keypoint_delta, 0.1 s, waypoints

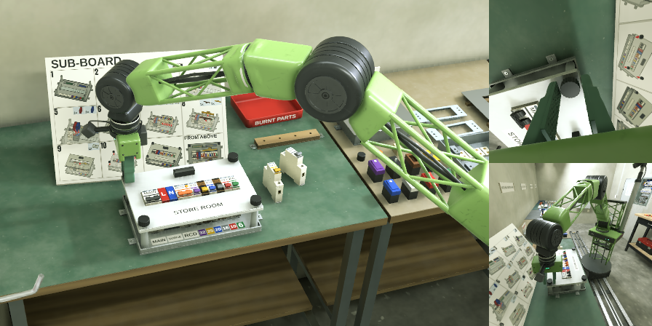R -210 1085 1333, 0 100 0, -28 0 96, 31. Base. Camera 1165, 3 61 79, 100 -5 0

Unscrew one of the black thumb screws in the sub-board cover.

R500500500491500498509500502 B500500500
